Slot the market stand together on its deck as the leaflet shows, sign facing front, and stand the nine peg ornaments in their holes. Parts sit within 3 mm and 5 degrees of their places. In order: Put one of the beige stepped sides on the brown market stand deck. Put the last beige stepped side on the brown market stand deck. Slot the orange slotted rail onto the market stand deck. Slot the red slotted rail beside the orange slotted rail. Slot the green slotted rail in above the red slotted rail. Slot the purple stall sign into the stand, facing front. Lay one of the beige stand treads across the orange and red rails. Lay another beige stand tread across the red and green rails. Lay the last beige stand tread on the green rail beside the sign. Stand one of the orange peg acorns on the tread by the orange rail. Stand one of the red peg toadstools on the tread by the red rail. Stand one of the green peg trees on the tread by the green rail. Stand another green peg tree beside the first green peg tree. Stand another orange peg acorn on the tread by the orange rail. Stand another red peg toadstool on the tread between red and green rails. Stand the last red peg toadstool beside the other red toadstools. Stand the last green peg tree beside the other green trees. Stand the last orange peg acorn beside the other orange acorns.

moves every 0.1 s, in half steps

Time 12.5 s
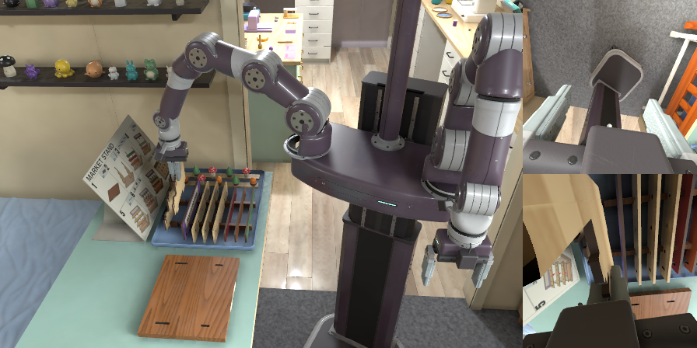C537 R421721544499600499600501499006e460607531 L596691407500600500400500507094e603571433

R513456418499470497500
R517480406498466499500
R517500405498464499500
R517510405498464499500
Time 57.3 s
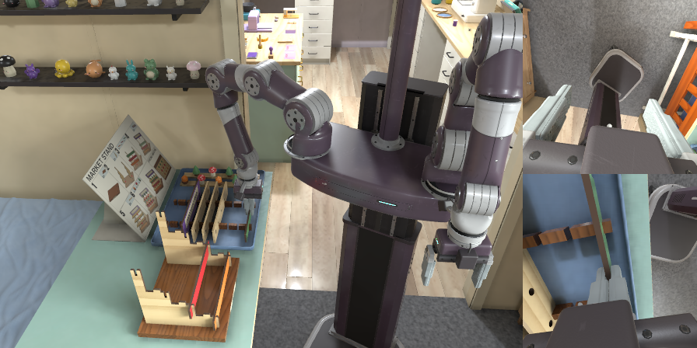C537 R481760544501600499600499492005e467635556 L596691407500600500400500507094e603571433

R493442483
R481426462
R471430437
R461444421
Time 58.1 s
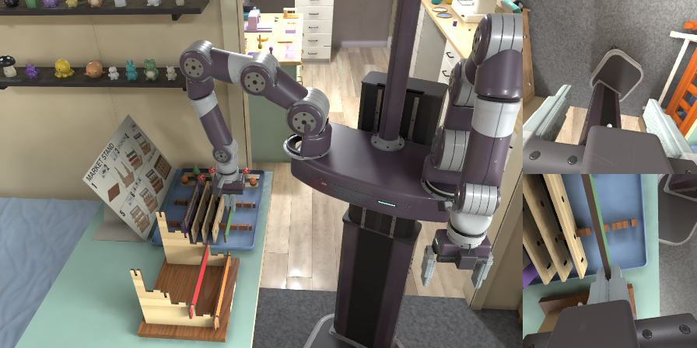C537 R467735518501600501600499492005e457609520 L596691406500600500400500507094e603571433

R455458413
R455458413
R464464426
R476478452
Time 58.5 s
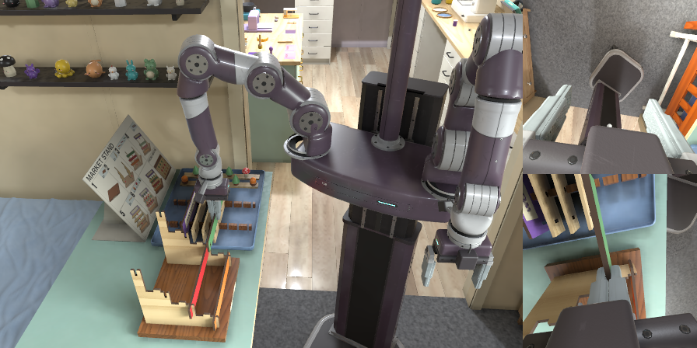C537 R457726500501600500600499492005e460599501 L596691406500600500400500507094e603571433

R482486471
R485488476
R487488475
R489490475
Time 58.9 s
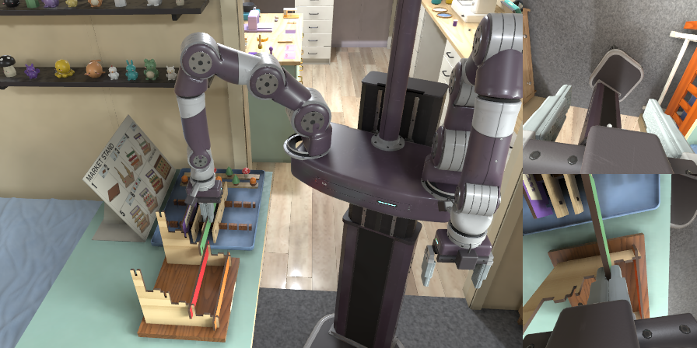C537 R454723495501600500600499492005e462596496 L596691406500600500400500507094e603571433

R486488472
R476476452
R462464426
R455458415
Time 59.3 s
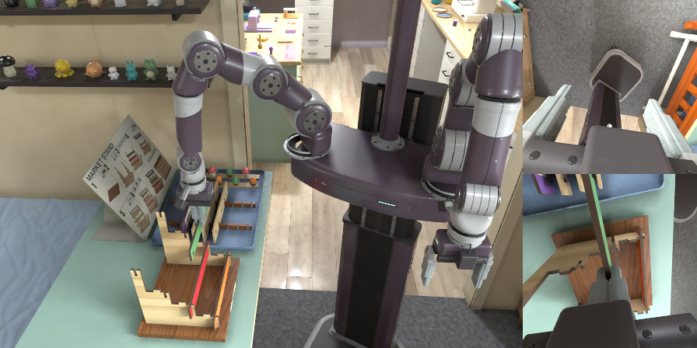C537 R448718483501600500600499492005e466593489 L596691406500600500400500507094e603571433

R454458413
R454468413
R457486416
R467524436
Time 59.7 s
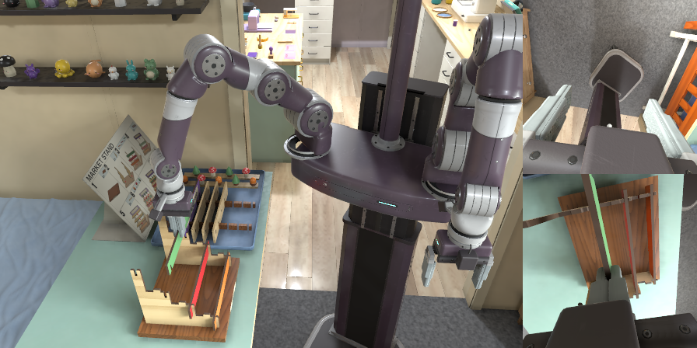C537 R438711464501600500600499492005e469593479 L596691406500600500400500507094e603571433

R479560461
R491564484
R499542497
R503522503
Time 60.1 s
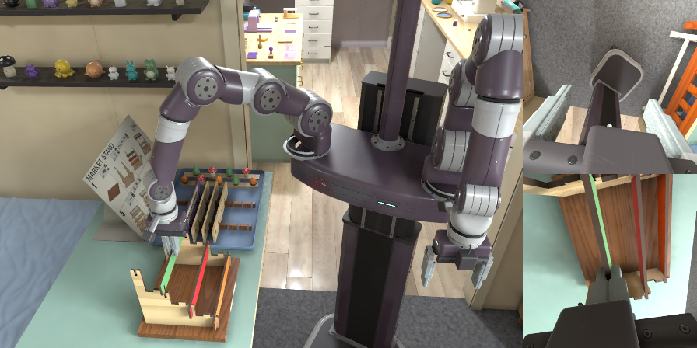C537 R434721459502600500600498492005e464603475 L596691406500600500400500507094e603570433

hold
hold
hold
hold
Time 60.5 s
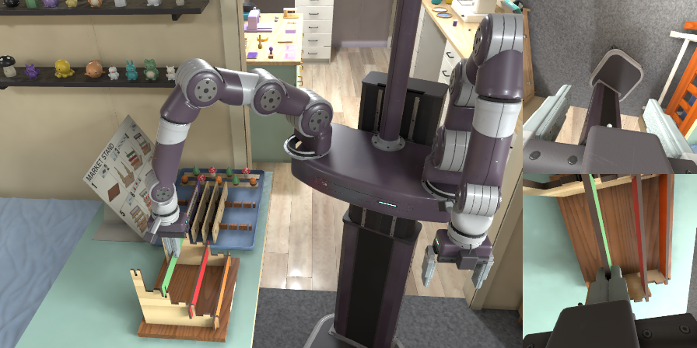C537 R435723459501600500600499492005e464604474 L596691406500600500400500507094e603571433

hold
hold
R503500503
hold
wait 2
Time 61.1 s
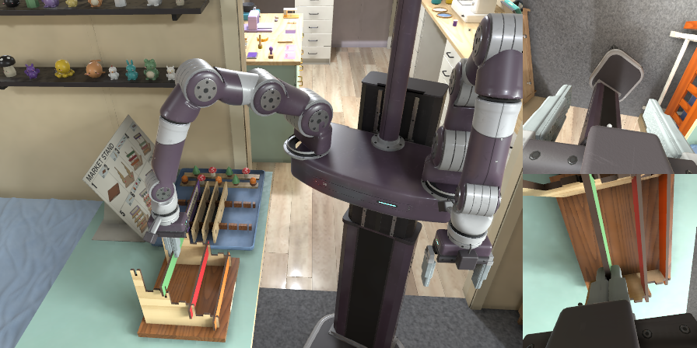C537 R435723459501600500600499492005e464604475 L596691406500600500400500507094e603571433

R502512501
R501524503
R501526503
R502522501499500502500
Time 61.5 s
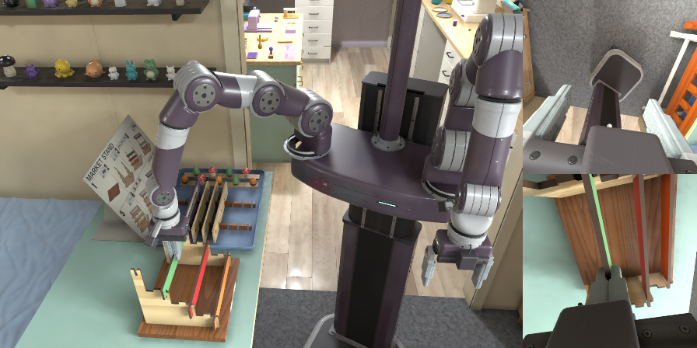C537 R435726459501600500600499492005e462607474 L596691406500600500400500507094e603571433

R502514501
R502510501
R502508501
R502508501
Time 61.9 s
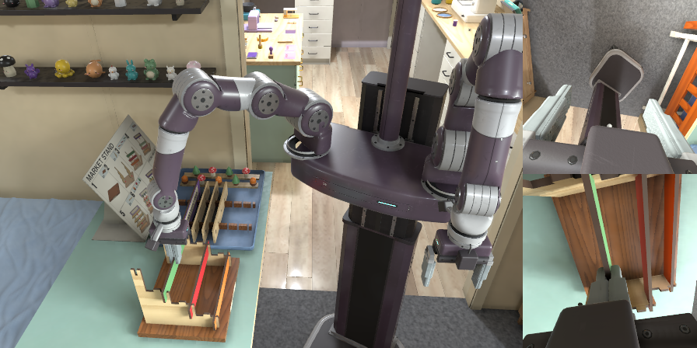C537 R435729459501600500600499492005e461609474 L596691406500600500400500507094e603571433

hold
hold
hold
R504508501
R504516501
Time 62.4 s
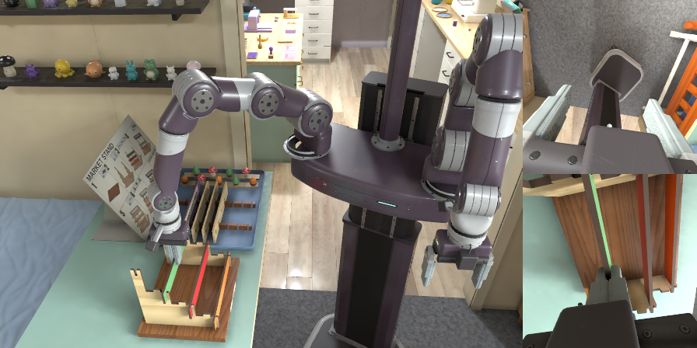C537 R435730459500600500600500492005e461610473 L596691406500600500400500507094e603571433

R502520501
R502518501
R502510501
R503506503
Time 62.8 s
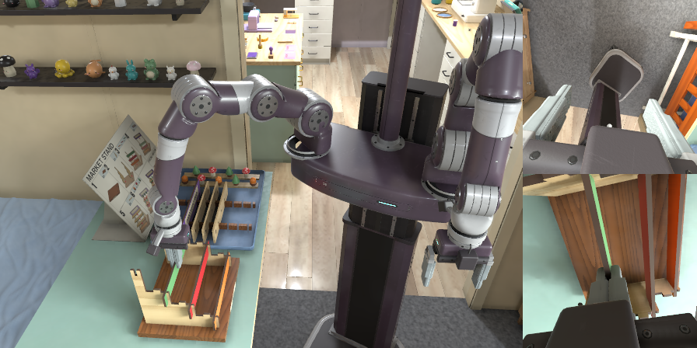C537 R435733459500600500600500492005e460612473 L596691406500600500400500507094e603570433

hold
hold
R502506501500500500515
hold
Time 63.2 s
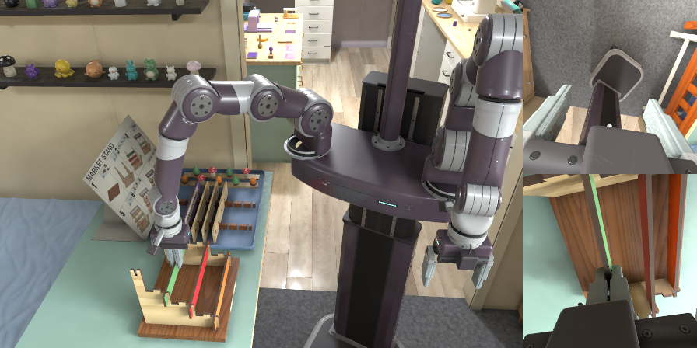C537 R435734459500600500600500492020e460613473 L596692406500600500400500507094e603571433

hold
hold
R503496503
R504474501
